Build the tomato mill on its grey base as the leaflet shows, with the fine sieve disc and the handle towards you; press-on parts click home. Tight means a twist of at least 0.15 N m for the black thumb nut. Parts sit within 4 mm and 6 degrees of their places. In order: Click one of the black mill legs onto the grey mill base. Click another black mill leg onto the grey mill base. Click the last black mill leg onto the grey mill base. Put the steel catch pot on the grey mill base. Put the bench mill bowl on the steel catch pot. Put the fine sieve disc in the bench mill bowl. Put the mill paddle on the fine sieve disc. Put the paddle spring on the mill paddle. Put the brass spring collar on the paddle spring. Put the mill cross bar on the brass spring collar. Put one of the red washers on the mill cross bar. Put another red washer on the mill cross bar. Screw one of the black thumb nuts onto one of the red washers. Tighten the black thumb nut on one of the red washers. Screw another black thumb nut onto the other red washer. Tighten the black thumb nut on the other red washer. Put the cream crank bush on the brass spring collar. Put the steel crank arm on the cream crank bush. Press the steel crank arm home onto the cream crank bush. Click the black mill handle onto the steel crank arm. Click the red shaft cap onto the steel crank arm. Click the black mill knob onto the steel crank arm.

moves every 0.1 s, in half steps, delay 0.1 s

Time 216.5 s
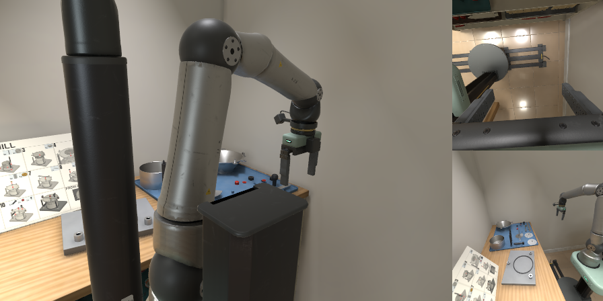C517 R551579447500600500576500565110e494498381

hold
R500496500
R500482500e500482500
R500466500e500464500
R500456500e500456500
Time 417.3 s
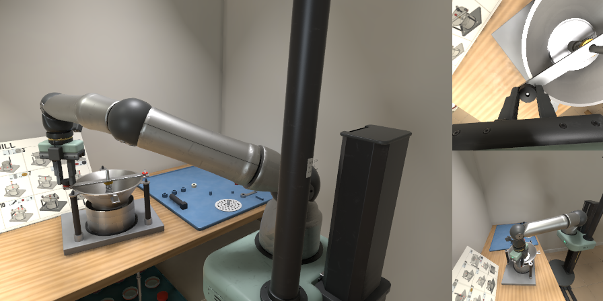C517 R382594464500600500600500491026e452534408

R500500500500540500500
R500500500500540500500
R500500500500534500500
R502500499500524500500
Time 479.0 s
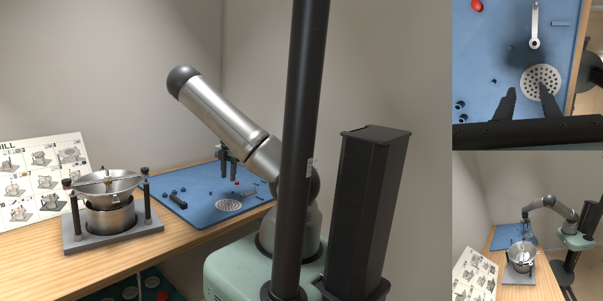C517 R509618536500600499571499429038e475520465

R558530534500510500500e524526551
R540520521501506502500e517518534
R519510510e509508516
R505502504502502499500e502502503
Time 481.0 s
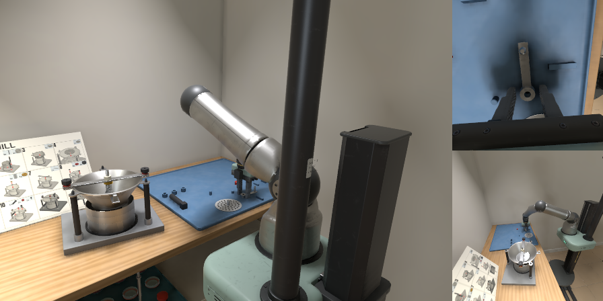C517 R521638543500600500565500424022e479532478

hold
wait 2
R499478498
R493452495
R480430489
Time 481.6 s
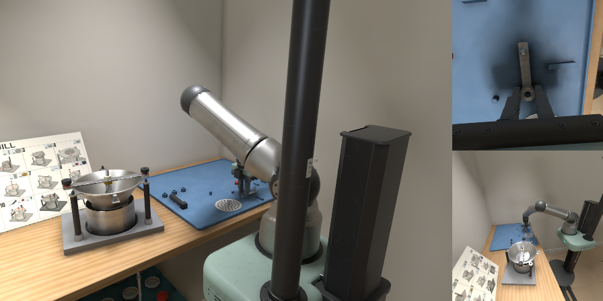C517 R520635542500600500565500424022e479528476

R467418482e487456452
R453420474498502501500e477460439
R442426466498504501500
R433434462499504498500
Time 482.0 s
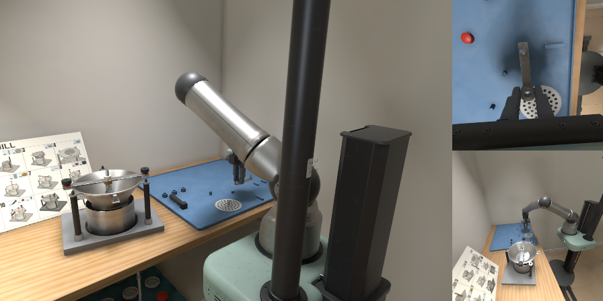C517 R512618538500600500565500424022e475519462

R428442458499504498500
R422448457500504500500e476476426
R422452457500504500500e477482428
R419458454500504500500e483484429
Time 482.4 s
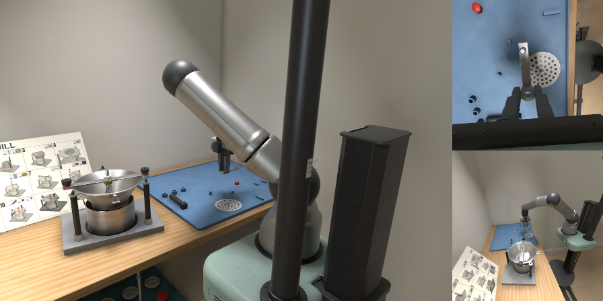C517 R495605528500600500562500422022e470513445

R417460455500504500500e486488430
R418464452498504501500e486492434
R415466452498504501500
R416466453500504500500
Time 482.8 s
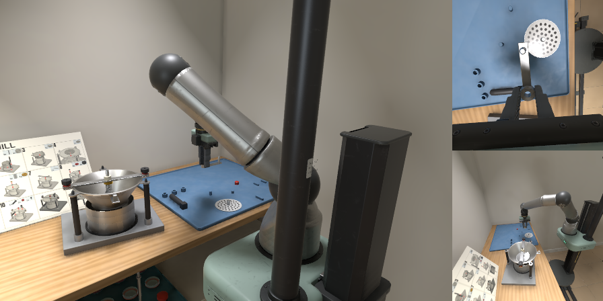C517 R477596518500600500559500420022e467510430

R416468453500504500500
R415468452500506500500e490506446
R415468452e489510449
R413468453500504500500e493506456
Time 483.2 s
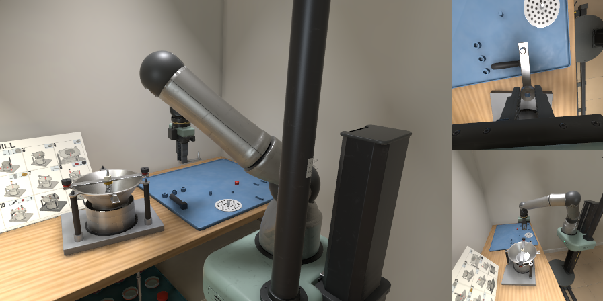C517 R458588507500600500556500417022e465511417

R416466453500504500500e496506461
R416468453500504500500e496508465
R415468452498504501500e495508471
R415468452498504501500e493510476
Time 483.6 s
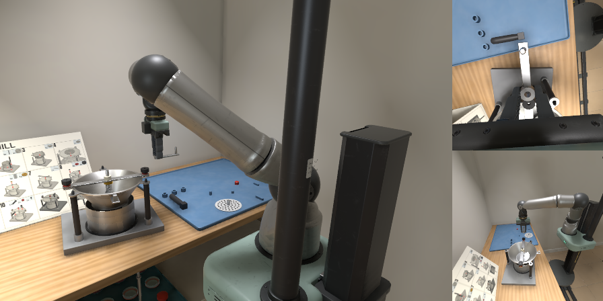C517 R438581496501600500554500416022e464512409

R415472452500504500500e493514479
R412480451500504500500e490518483
R413490453500506500500e487520489
R423512458e483526491
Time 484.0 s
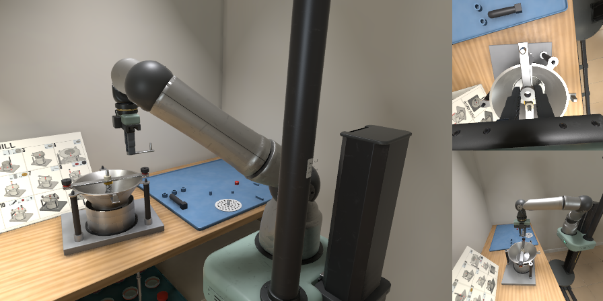C517 R419575485501600500551500414022e462516406

R438532464499502503500e483530491
R463538480
R484536493
R496522498
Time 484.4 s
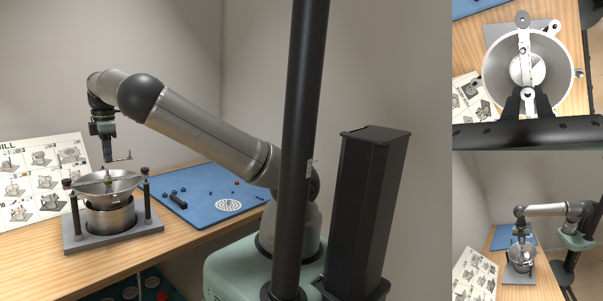C517 R408582479500600500549500413022e459522404

hold
hold
hold
hold
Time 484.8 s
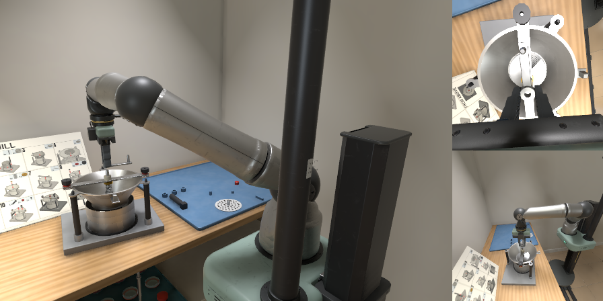C517 R407584478500600500549500413022e459522404

R500504500500502500500
R500508500
R502510499
R502510499
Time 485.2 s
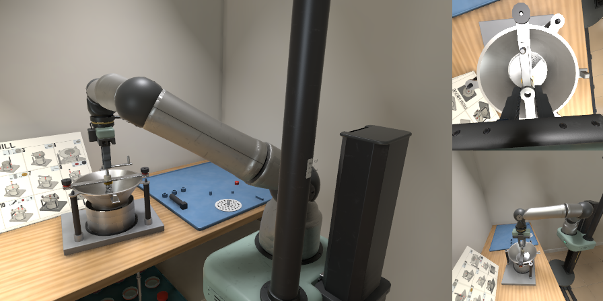C517 R408585478500600500548500412022e458522404

R500510500
R498510501
R500510500
R500510500
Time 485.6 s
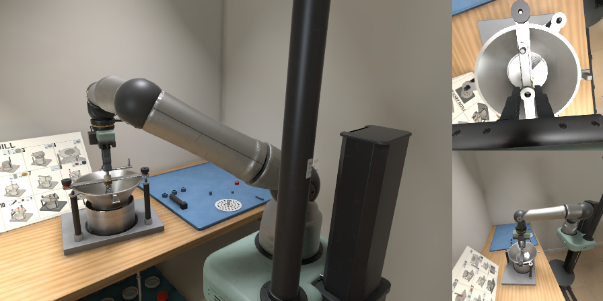C517 R408588478500600500548500412022e458523404

R500510500
R500510500
R500508500
R500508500
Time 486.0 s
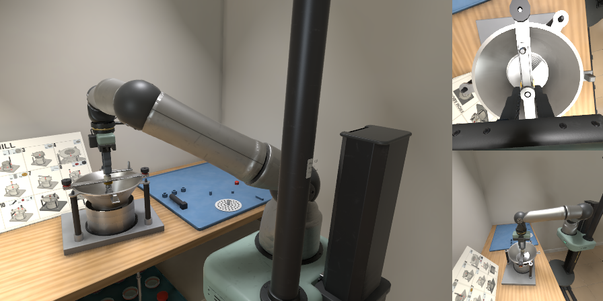C517 R407590478500600500548500412022e458524404

R503510501
R503510501
R500510500
R500514500
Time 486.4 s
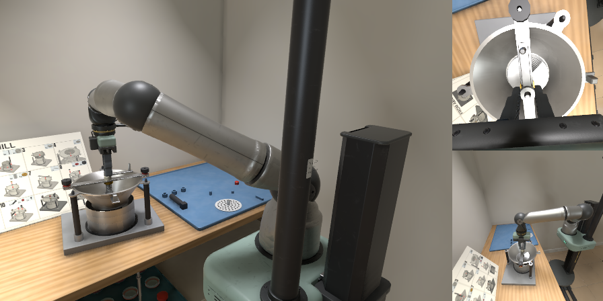C517 R408591478500600500548500412022e457524404

R498518501
R498522501
R500526500
R500526500
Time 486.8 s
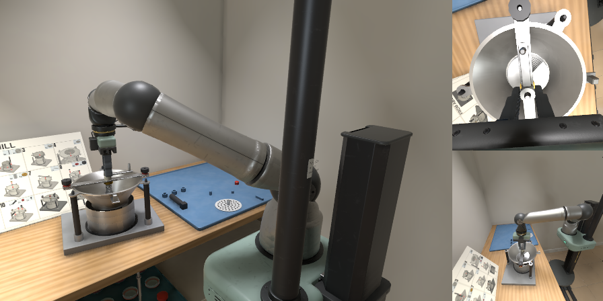C517 R408592478499600500548500412023e457525404

R499524498
hold
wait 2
R500514500
R500510500
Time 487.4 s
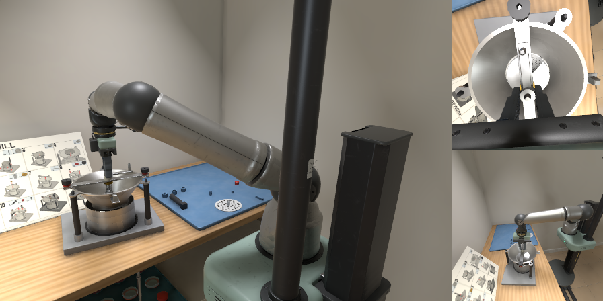C517 R408593478499600500548500412022e457525404

R500504500e495508498
R500500500499500498513
hold
R500498500
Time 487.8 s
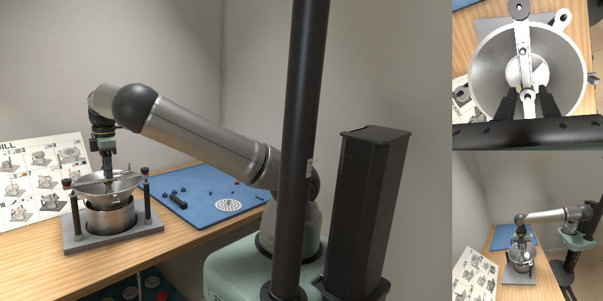C517 R408593479500600499548500412035e457525403

hold
hold
hold
R500490500
R500480500
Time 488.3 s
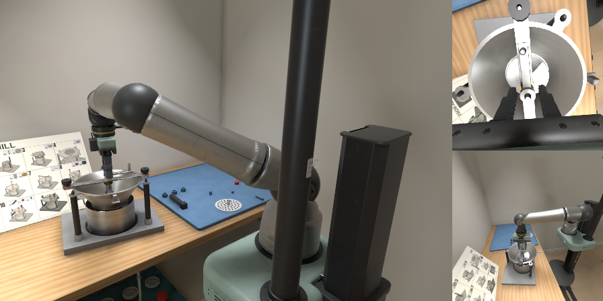C517 R408592478500600499548499412035e457525404

R498480501
R497486499502500499500
R497492499
hold
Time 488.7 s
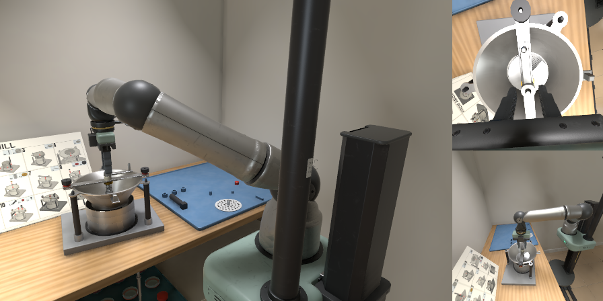C517 R407588478500600500548500412035e458524404

hold
R500502500500500500478
hold
hold
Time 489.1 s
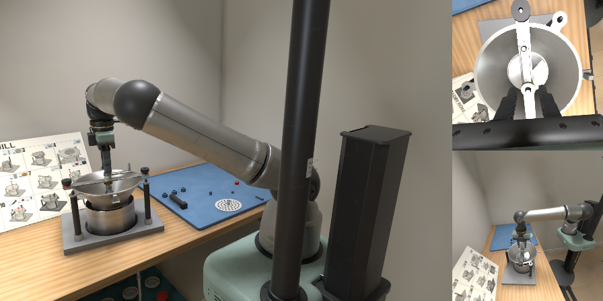C517 R407588478501600500548500412015e458524404

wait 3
R500502500
R500506500
R500510500
R500512500
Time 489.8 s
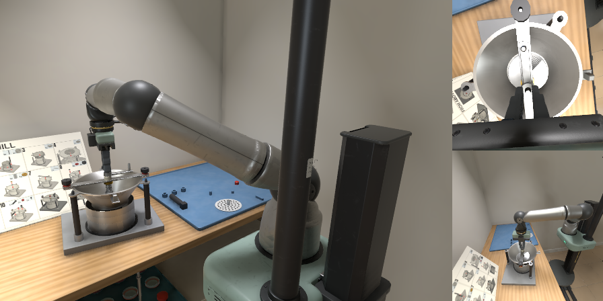C517 R407589478501600500548500412013e457524404

R500514500
R500518500500500500500
R500524500
R500528500
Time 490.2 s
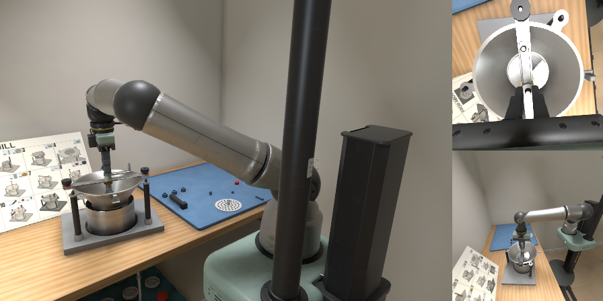C517 R407589478500600501548501412013e457524404

R500532500
R500536500
R497502502500500500500
R498502501
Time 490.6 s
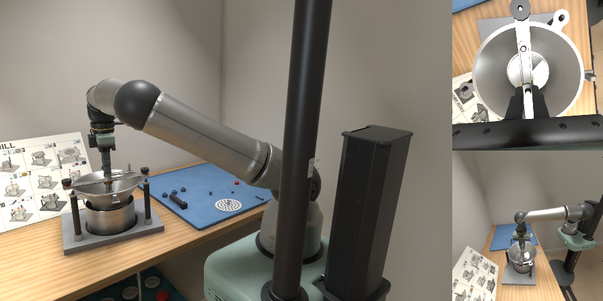C517 R407590478500600500548501412013e458524404

hold
hold
hold
hold
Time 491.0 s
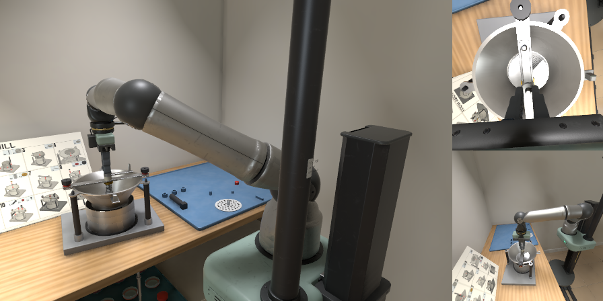C517 R407589478499600500548501412013e458523404

R503502501
R503498501499500498500
R503492501
R500492500
hold
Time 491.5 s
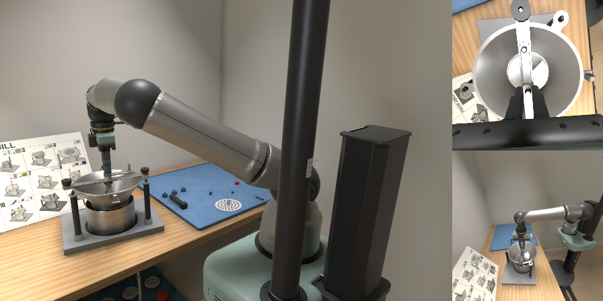C517 R407589479500600500548500412013e458523404

hold
R500500500
R500496500
R503478501500498500500
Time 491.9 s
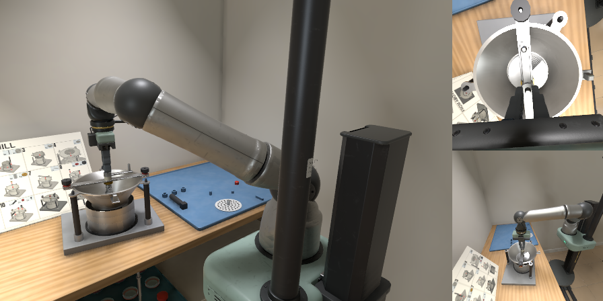C517 R407588478500600500548500413013e458523404

R506456503500494500500
R518442511500486500500
R527442519500476500500e517470509
R534456524500468500500
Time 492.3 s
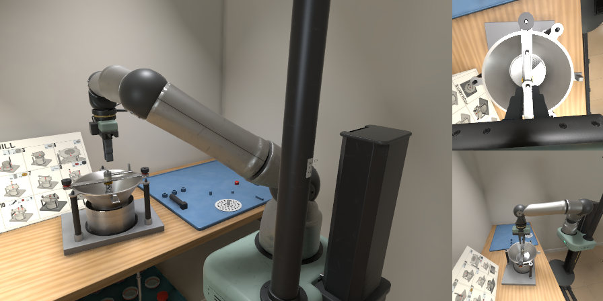C517 R411577481500600500558500419013e461517406

R540476526500466500525
R544490528500464500500
R541498527500464500500
R538506527500464500500
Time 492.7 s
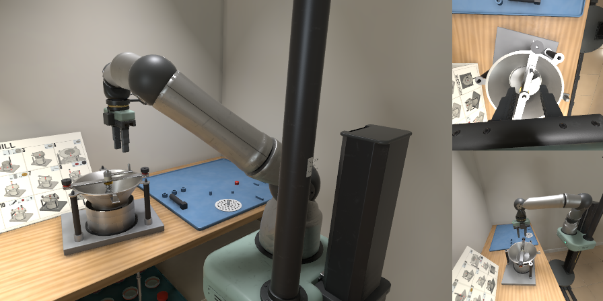C517 R420573487500600500578500437038e465511409

R540510526502464499500
R541512527502464499500e510488513
R541516527500464500500e509490516
R541518527499464498500e510488517
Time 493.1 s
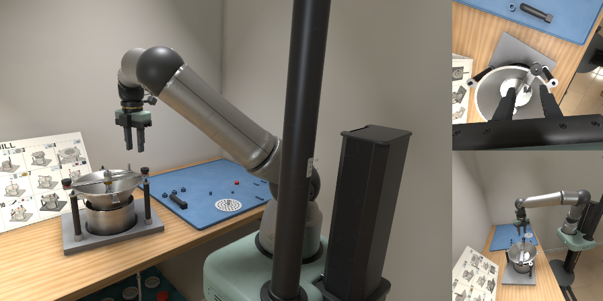C517 R429576493500600500593500462038e468507412

R540520526500464500500e511486519
R541522527500464500500e511486519
R541524527500464500500
R541526527500464500500
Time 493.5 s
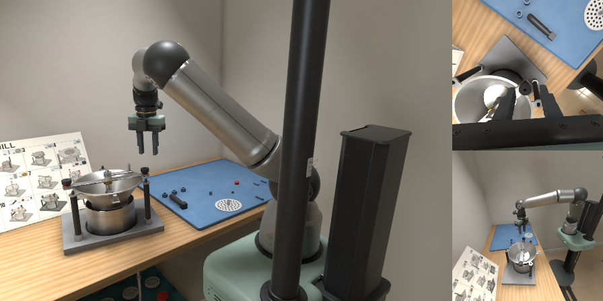C517 R438581499500600500599500490038e471504416

R540528526502464499500
R541528527502464499500
R541532527500464500500
R541536527500464500500
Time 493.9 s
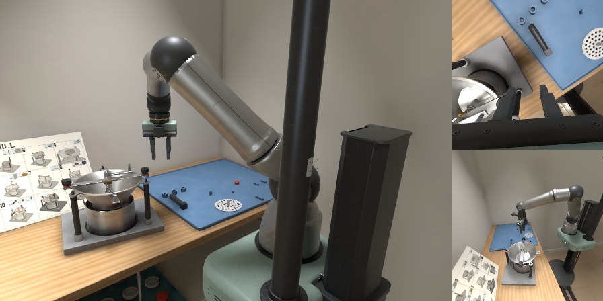C517 R447588505500600500598500518038e473502423

R540540526500464500500e502502529
R540548526500464500500
R541556527500464500500
R540568526500466500500
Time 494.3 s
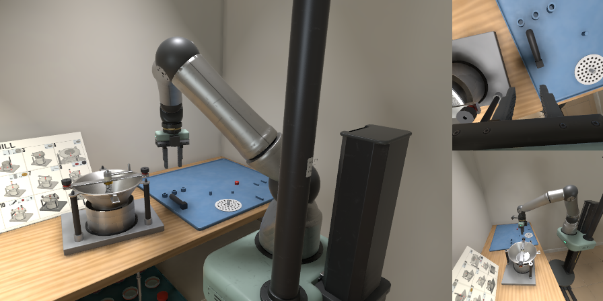C517 R456599511500600500589500545038e474502431

R534582524502468499500
R524592518502476499500e484532541
R515590510500486500500e480538537
R506570503e483532526
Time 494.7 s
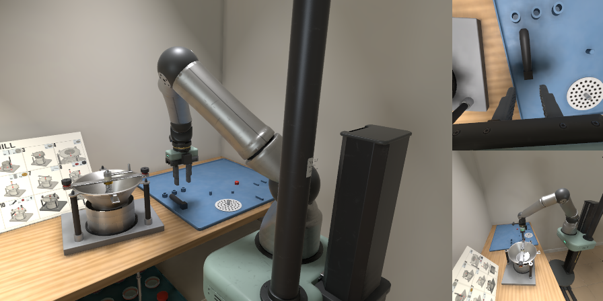C517 R462618515500600500579500561038e471509440

R503546501e488522516
R500522500
R500508500
hold
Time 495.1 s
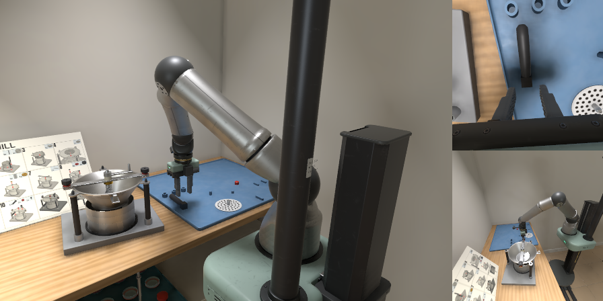C517 R462625515500600500579500561038e469512443

hold
R499502498
R497510499
R497530499
R498546501
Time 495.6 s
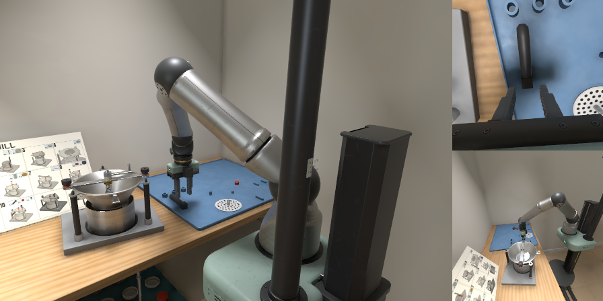C517 R462628515500600500579500561038e468514444

R500548500
R500540500
R499530498
R500520500
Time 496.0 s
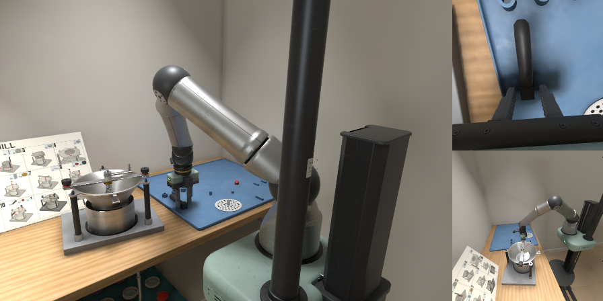C517 R462637515500600500579500561038e467518447

R500510500e494508501
Re495506498
hold
R500500500500500500462
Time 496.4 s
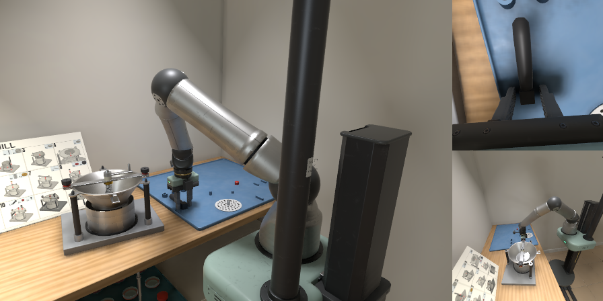C517 R462639515500600500579500561038e466520448

hold
hold
hold
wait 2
R499476498
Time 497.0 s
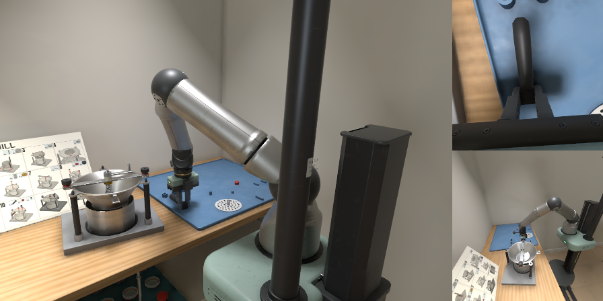C517 R462639515500600500579500561021e466520448

R500448500
R500416500
R500394500e527448462
R500378500e529446458
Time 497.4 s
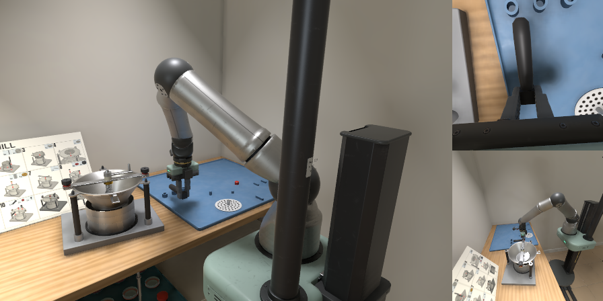C517 R462621515500600500579500561021e470510441

R499374498e535446460
R497376495500492500500e540446461
R492384486500480500500e542450465
R483410475500464500500e540458468
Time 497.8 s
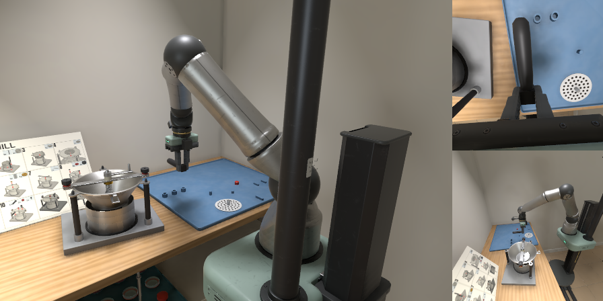C517 R461594513499600501575500566021e479498432

R478438464499452498500
R473456460499444498500
R472466458500442500500
R474474457500442500500
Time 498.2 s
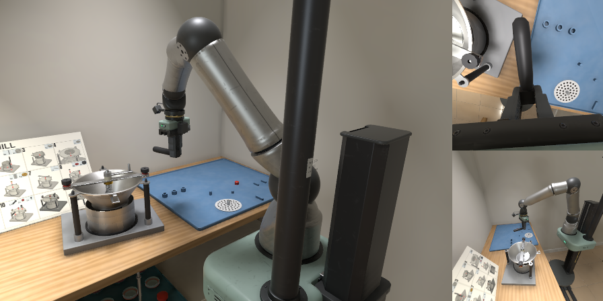C517 R456582505500600500542500591021e487490427

R473480456500442500500
R472486458500444500500e521484484
R474490457498444501500e516488484
R474492457498442501500
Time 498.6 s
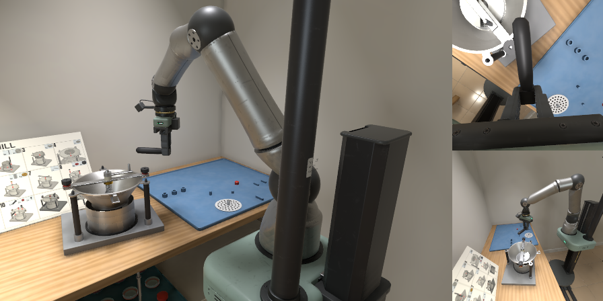C517 R450579495500600500498500600021e493487423

R474492457500442500500
R474494457500444500500
R473496456500444500500
R474498457500444500500
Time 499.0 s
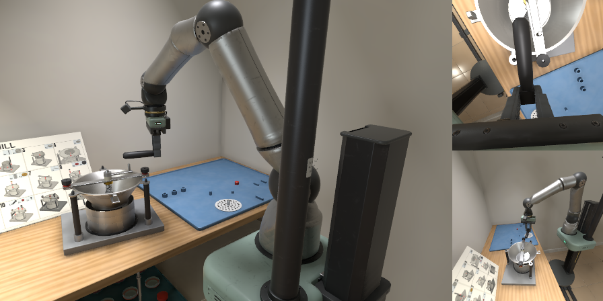C517 R444578485500600500455500589021e497484421

R472498458500442500500
R472500458498442501500e506496490
R474500457498444501500
R474502457500444500500
